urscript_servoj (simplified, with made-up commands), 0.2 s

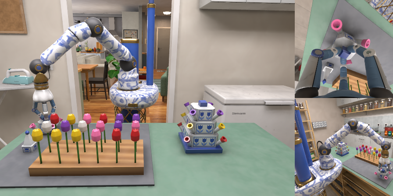R joints 32 48 -22 87 21 49 -152, 423 -386 89, 0 0 -100, -1 100 0, 19, tips 0 -15 144, 17 8 145, -16 8 145. Torso joints 585. Base. Camera 1293 88 452, -96 3 -28, 3 100 1
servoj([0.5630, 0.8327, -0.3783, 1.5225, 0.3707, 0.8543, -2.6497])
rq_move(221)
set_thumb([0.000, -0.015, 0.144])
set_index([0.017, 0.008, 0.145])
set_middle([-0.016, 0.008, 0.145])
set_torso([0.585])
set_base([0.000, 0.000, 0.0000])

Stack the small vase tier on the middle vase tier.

servoj([0.5363, 0.7879, -0.3853, 1.5552, 0.3566, 0.8656, -2.6272])
rq_move(247)
set_thumb([0.000, 0.005, 0.131])
set_index([-0.014, -0.007, 0.123])
set_middle([0.013, -0.007, 0.123])
set_base([0.000, 0.000, 0.0003])
